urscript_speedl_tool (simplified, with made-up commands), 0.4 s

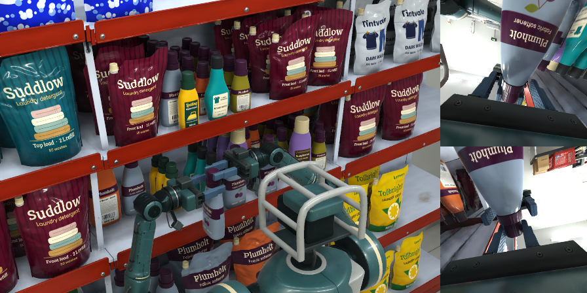R -17 845 1426, -83 0 -56, 56 0 -83, 32. L -17 878 1427, 82 0 58, -58 0 82, 69. Base. Camera 2121, 0 47 88, 100 0 0

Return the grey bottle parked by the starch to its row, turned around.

right: speedl(in_tool([0.000, 0.000, 0.000, 0.00, 0.00, 0.00]), a=5)
right: rq_move(255)
left: speedl(in_tool([0.000, 0.001, 0.000, 0.00, 0.00, 0.00]), a=5)
left: rq_move(214)
set_base([0.000, 0.000, 0.000])
